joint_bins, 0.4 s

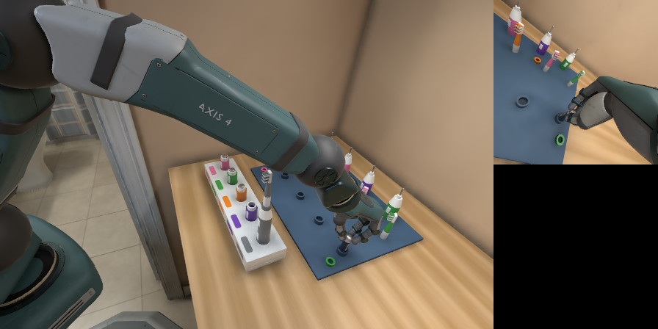R joints 55 28 96 19 0, 432 -497 68, 0 0 -100, 58 -81 0, 6, tips 15 36 124, 21 57 125, 4 57 126. Torso joints 516. Base. Camera 53 -459 485, 70 38 -61, 49 -87 2

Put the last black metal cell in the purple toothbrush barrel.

118 87 160 137 129 0 128 128 128 127 127 128 128 128 128 128 128 128 128
